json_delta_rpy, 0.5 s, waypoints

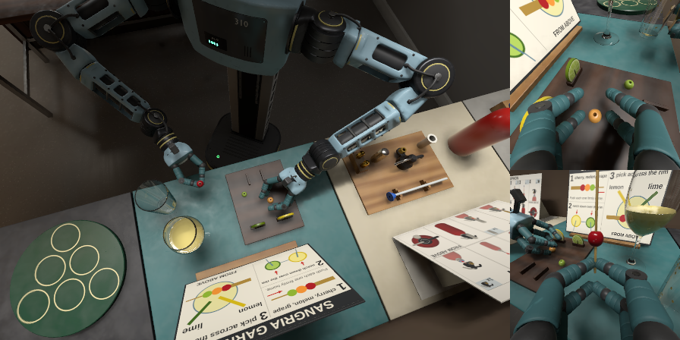R 480 36 88, 48 82 -31, 86 -50 -1, 0, tips 19 -6 130, 19 6 130, -19 2 128, -19 -8 129. L 444 253 43, 65 -45 -61, -56 -83 0, 29, tips 19 22 131, 19 -23 131, -19 -22 131, -19 23 131. Camera 620 229 795, -32 -7 -95, -34 94 5

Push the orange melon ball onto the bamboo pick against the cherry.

{"right": {"position": {"x": -0.1, "y": 0.0, "z": 0.1}, "rotation": {"roll": 0.1, "pitch": 0.0, "yaw": 0.0}, "thumb": {"thumb_x": 0.1, "thumb_y": 23.1, "thumb_z": -14.0}, "index": {"index_x": -1.0, "index_y": -39.9, "index_z": -35.9}, "middle": {"middle_x": 0.0, "middle_y": -31.3, "middle_z": -26.8}, "ring": {"ring_x": 0.0, "ring_y": 34.0, "ring_z": -26.0}}, "left": {"position": {"x": -0.2, "y": -0.1, "z": -0.8}, "rotation": {"roll": 0.1, "pitch": 0.0, "yaw": 0.0}, "grip": 0.10, "thumb": {"thumb_x": 0.0, "thumb_y": -9.6, "thumb_z": 0.0}, "index": {"index_x": 0.0, "index_y": 9.2, "index_z": 0.0}, "middle": {"middle_x": 0.0, "middle_y": 11.1, "middle_z": 0.0}, "ring": {"ring_x": 0.0, "ring_y": -9.2, "ring_z": 0.0}}}
